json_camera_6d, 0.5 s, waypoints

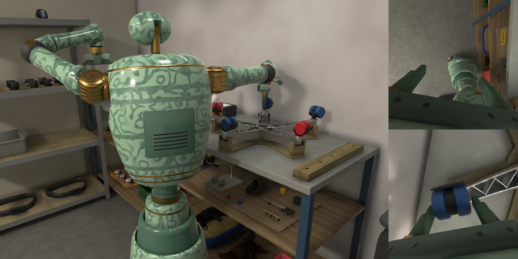R 417 -150 1717, 3 96 28, -34 27 -90, 76. L -453 -239 1399, 2 96 29, 97 -9 23, 110. Base. Camera 495, -2 -96 -29
{"right": {"position": [0.417, -0.150, 1.717], "rotation": [0.940, 0.071, -0.332, -0.339, 0.273, -0.900], "gripper": 0.076}, "left": {"position": [-0.453, -0.239, 1.399], "rotation": [-0.250, -0.278, 0.927, 0.968, -0.088, 0.235], "gripper": 0.110}, "base": [0.000, 0.000, 0.000]}

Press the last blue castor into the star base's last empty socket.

{"right": {"position": [0.416, -0.230, 1.694], "rotation": [0.940, 0.071, -0.333, -0.339, 0.274, -0.900], "gripper": 0.076}, "left": {"position": [-0.453, -0.239, 1.399], "rotation": [-0.250, -0.278, 0.927, 0.968, -0.088, 0.235], "gripper": 0.110}, "base": [0.000, 0.000, 0.000]}
